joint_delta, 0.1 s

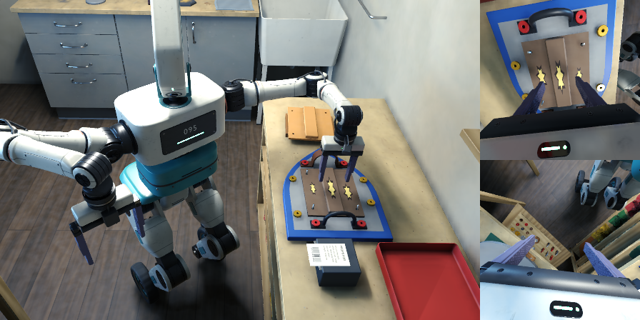R joints -9 123 27 109 -54 93 -149, 359 -359 1004, 0 0 -100, 0 100 0, 128. L joints 99 65 -86 96 -85 102 -6, 457 376 897, 0 0 -100, -61 -79 0, 80. Torso joints 240. Base. Camera 1015 -493 1829, -58 47 -66, 61 79 2

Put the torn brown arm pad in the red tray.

L497501499501498496501500 B500500500
